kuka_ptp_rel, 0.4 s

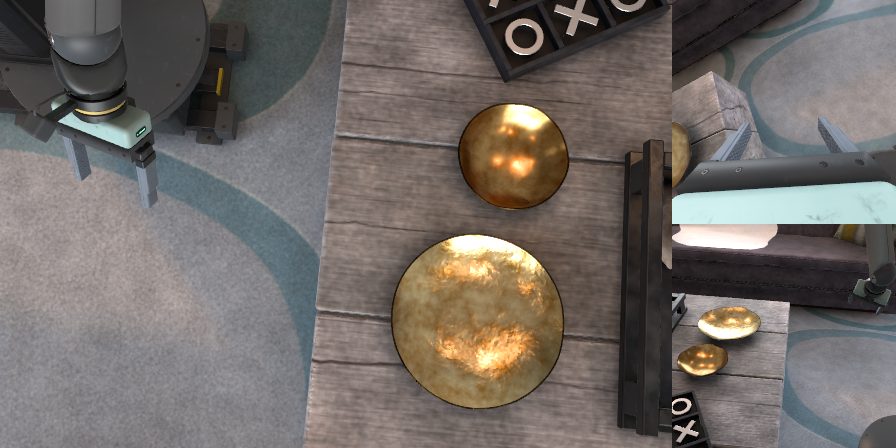R joints 31 54 -22 139 17 -35 -126, 208 -370 237, -3 -59 -81, -94 30 -18, 96. Torso joints 387. Camera 514 -531 1082, -1 16 -99, 100 10 0

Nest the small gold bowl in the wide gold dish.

PTP_REL {A1 4.72, A2 -0.72, A3 11.81, A4 -3.25, A5 -6.90, A6 -0.58, A7 5.99}
GRIP(82.3)
